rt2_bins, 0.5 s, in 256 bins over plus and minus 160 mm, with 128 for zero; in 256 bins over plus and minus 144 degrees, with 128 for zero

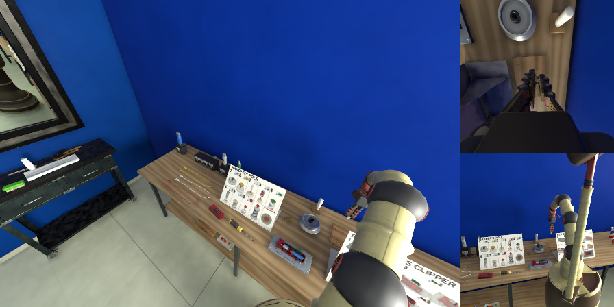R 473 -597 203, 1 -2 -100, 70 -71 2, 9. Base. Camera 64 169 1015, 80 -13 -59, -16 -99 0

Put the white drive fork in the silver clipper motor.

0 142 230 162 127 126 128 255 128 128 128
